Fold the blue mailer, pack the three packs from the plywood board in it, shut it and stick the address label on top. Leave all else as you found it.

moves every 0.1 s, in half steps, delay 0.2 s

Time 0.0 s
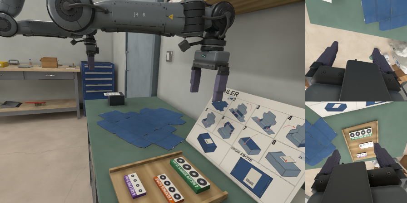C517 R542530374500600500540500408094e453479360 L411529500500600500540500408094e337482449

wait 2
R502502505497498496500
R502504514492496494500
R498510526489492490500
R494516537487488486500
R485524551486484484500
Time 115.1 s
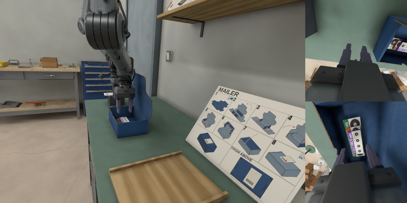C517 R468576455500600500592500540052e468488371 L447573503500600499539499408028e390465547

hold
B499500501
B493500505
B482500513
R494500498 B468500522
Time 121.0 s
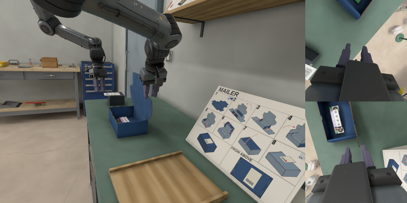C517 R500544421494588546592487536030e460472331 L428560491513596476435490425031e349470519

L610432536498510459500
L614448532497522469500
L613474523499540486500
L575488513499530494500
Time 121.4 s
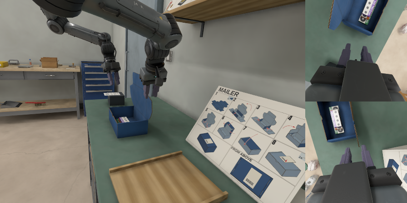C517 R500544421494588547592487536030e460472331 L450548499531591470420508441031e357467523

L523494503
L492504501
hold
hold
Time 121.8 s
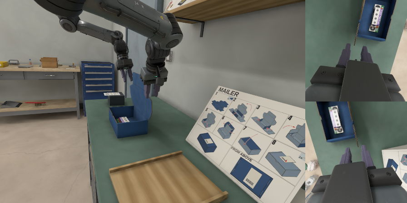C517 R501544421494588547592487536030e460472331 L466544502530588463411513457031e374463523

hold
hold
L499500502
hold
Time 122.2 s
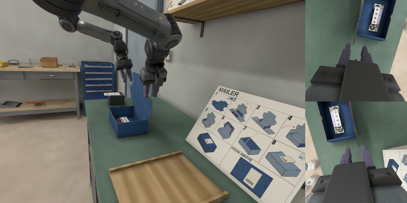C517 R500544421494588547592487536030e460472331 L466545502530588464411513457031e374464523

hold
hold
R501520514500496500500 L511518493500504500500
R501540527500494500482 L520538488502508501481
R500544528 L521544484
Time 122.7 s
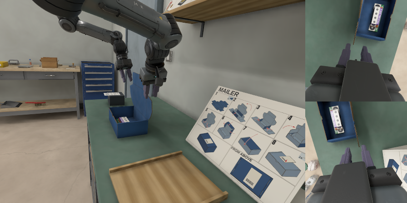C517 R500544421494588547592487536030e460472331 L466545502530588464411513457031e374464523

R498540522 L516540484
R497526513 L506526489
L503508497
R500500500
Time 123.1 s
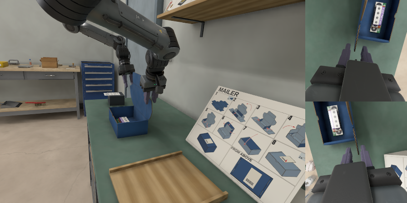C517 R500553427493588546591487538019e460475338 L470553499528588463409513460029e381465519

R498500499500500500488 L500500500500500500488
hold
R500500500
hold
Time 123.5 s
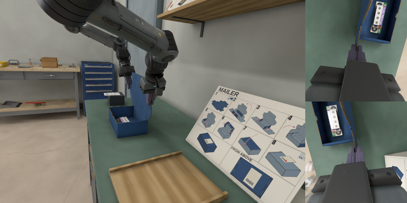C517 R500554428493588546591487538002e460475338 L470554498529588463409513460003e382465518

hold
hold
hold
L502498501
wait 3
R490502497503526500500e457512483 L491500495497474497500
R478504495506552502500e420520468 L482502490493448496500
R465508492507560504500e407518468 L470508480491440498500
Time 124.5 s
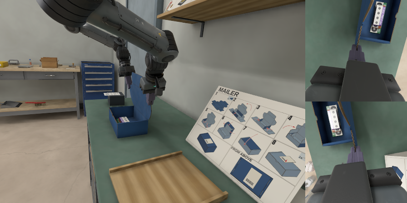C517 R500554427493588546592487538002e460475338 L470554498528589463409513460002e382465518

R473504498507562504500 L481502482493440496500
R475504502507562504500 L485502480493440496500
R474504507507560504500 L487504479493440496500
R475504508507560504500 L489502475493438496500
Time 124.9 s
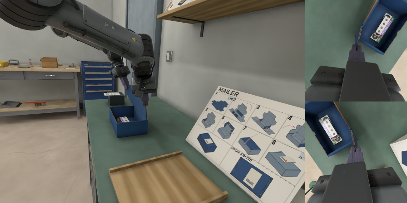C517 R495555426512586550599488497002e441479332 L466555496544586474434512426002e364473515

R477504512507562504500 L490502474493438496500
R477502515507562504500 L495502472493440496500e466524454
R479502516507560504500 L499502473493440496500
R480502517507560504500 L502502473493440496500
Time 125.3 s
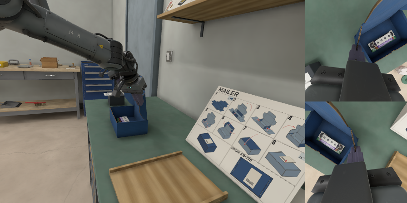C517 R490556428532584544587492452002e423482334 L463556491554584493474509404002e350479505

R482502522507560504500 L504500473493442496500
R485502524507560504500 L506500474493442496500
R487502523509556502500 L506502477494446495500
R484510507510532488500 L494510482501470483500
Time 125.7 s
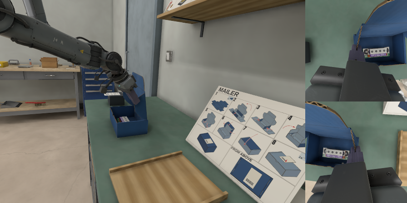C517 R485556432548583530557497418002e411484345 L463556485555583514520503402002e348484494

R477520494513506472500 L479518488511494471500
R470528486515496466500 L471526489515504466500
R473530486515498466500 L473528488515502466500
R478530489515500466500 L479528491515500466500
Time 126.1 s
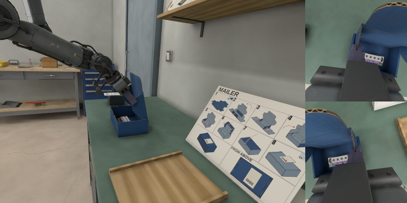C517 R482558434562575524535501406002e404485353 L462558481560575528543499410002e349486488

R479532491515502466500 L479530491515500466500
R481534492514502467500 L481532492515500466500
R484532492513500469500 L484530494513500469500
R489520494508500481500 L491516495508500481500
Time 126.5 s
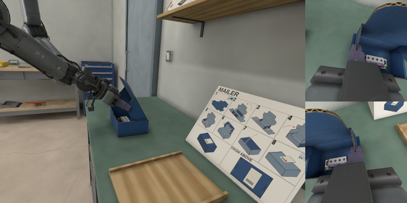C517 R477564431579552532536502407002e401484352 L457564479578552535542498409002e346487482

hold
hold
hold
hold
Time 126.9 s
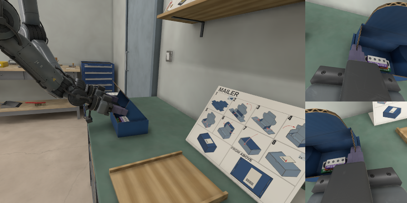C517 R474568430586537535536502407002e402485359 L454568478585537537541498409002e349488474

hold
hold
L498500499
hold
hold
hold
R500502500500500500518
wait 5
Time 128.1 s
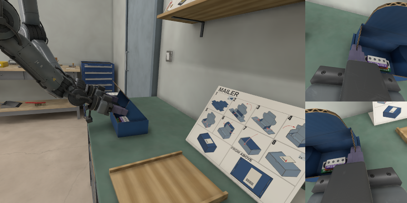C517 R474568430586537535536502407002e402485359 L454568478585537538541498409002e349488474

hold
hold
R485494493
R461482481
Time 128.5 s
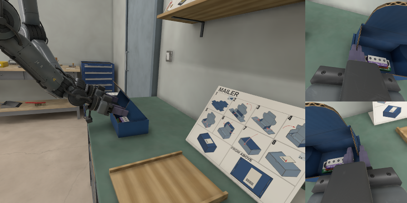C517 R474569430586537534536502407020e402485359 L454569478585538537541498409002e349488475

R466476456
R502474432
R532468436489490501540
R538458469471474504540
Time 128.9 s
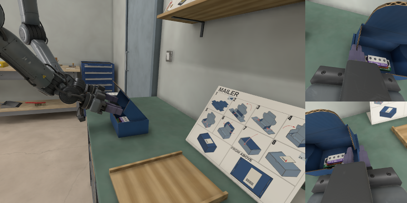C517 R469565426586538534536502407020e397483353 L454568478585538537541498409002e349488474

R534450497459462505540
R533450504456458506540
R532450503454456506539
R532450503454456506500e583476437
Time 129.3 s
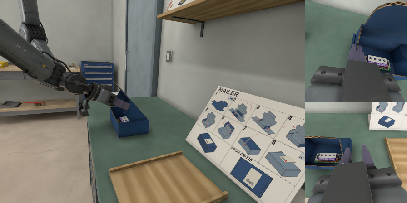C517 R477555418577549541555483418038e405479332 L454569478585538537541498409002e349488475

R532452503455458507500e586476452
R532454506454460506500
R525458513455458504500
R518464525455458507500
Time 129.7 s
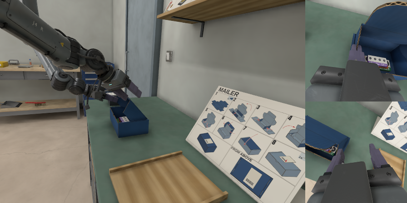C517 R483546418562565544576465446070e422473318 L454569478585538537541498409002e349488475

R513470534455460507500
R509474546455458507500
R504478552454458506500
R499480554454460506500
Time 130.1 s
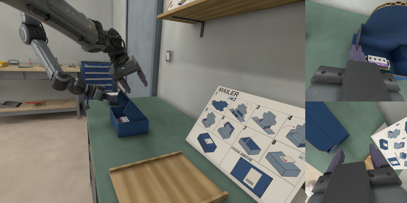C517 R487537425544583534589456492070e438473319 L454569478585538537541498409002e349488474

R486486567461464507500
R470494584472474505500
R450502601482486503500
R434512611
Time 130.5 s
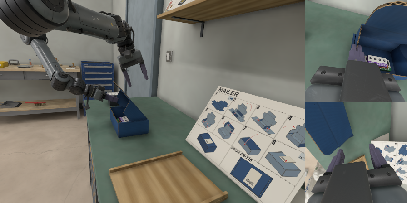C517 R485533438533593517588463531070e442482339 L454569478585538537541498409002e349488474

R443514588
R473508540
R492502506
hold
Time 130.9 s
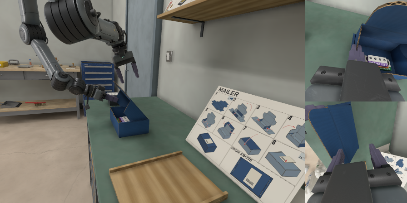C517 R474535457532594513586465536070e451484360 L454568478585538537541498409002e349488474

hold
R488514495
R476528491500498500500
R473534488
